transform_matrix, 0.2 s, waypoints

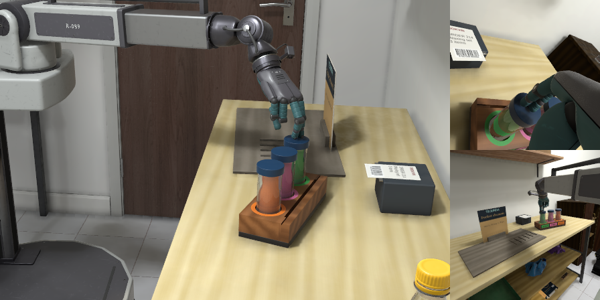R 738 -406 159, 4 -3 -100, 50 -86 5, 63, tips 14 9 122, 23 86 123, 6 87 121, -8 31 78, -18 33 70. Base. Camera 605 -1795 668, 0 93 -38, 100 1 2
matrix: 0.862 0.505 0.044 0.738 0.506 -0.862 -0.031 -0.406 0.023 0.049 -0.999 0.159; gripper: 0.063; thumb: 0.014 0.009 0.122; index: 0.023 0.086 0.123; middle: 0.006 0.087 0.121; ring: -0.008 0.031 0.078; little: -0.018 0.033 0.070
base: 0.000 0.000 0.000

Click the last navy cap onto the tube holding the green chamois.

matrix: 0.863 0.505 0.027 0.738 0.505 -0.863 0.007 -0.405 0.027 0.008 -1.000 0.148; gripper: 0.061; thumb: 0.015 0.010 0.122; index: 0.024 0.084 0.123; middle: 0.006 0.085 0.123
